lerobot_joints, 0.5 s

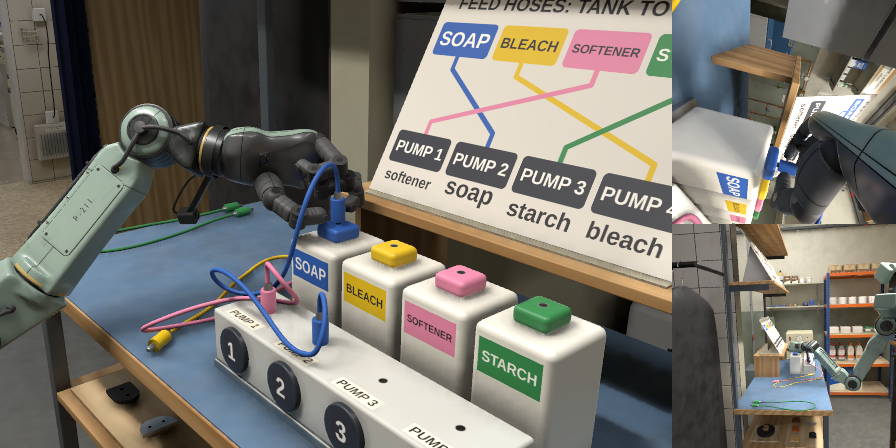R joints -45 20 117 -41 -66 -42, 641 310 178, 81 -46 -36, 54 82 18, 13, tips 20 35 128, 23 80 131, 8 54 83, -14 49 75. Torso joints 546. Base. Camera 904 -453 443, -31 89 -32, 94 33 0
{"j1.pos": -44.7, "j2.pos": 20.4, "j3.pos": 116.6, "j4.pos": -40.6, "j5.pos": -66.1, "j6.pos": -42.0, "grip.pos": 11, "thumb_x.pos": 19.9, "thumb_y.pos": 34.8, "thumb_z.pos": 128.4, "index_x.pos": 23.0, "index_y.pos": 79.9, "index_z.pos": 130.7, "middle_x.pos": 8.3, "middle_y.pos": 53.6, "middle_z.pos": 83.2, "ring_x.pos": -13.5, "ring_y.pos": 48.5, "ring_z.pos": 75.2, "t1.pos": 546.3, "forward.pos": 0.0, "left.pos": 0.0, "turn_left.pos": 0.0}

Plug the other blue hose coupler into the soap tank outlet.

{"j1.pos": -44.5, "j2.pos": 27.2, "j3.pos": 116.2, "j4.pos": -37.9, "j5.pos": -77.5, "j6.pos": -54.3, "grip.pos": 10, "thumb_x.pos": 21.2, "thumb_y.pos": 34.5, "thumb_z.pos": 128.3, "index_x.pos": 22.9, "index_y.pos": 78.0, "index_z.pos": 130.7, "middle_x.pos": 8.3, "middle_y.pos": 52.5, "middle_z.pos": 88.8, "ring_x.pos": -13.6, "ring_y.pos": 48.6, "ring_z.pos": 79.2, "t1.pos": 546.2, "forward.pos": 0.0, "left.pos": 0.0, "turn_left.pos": 0.0}
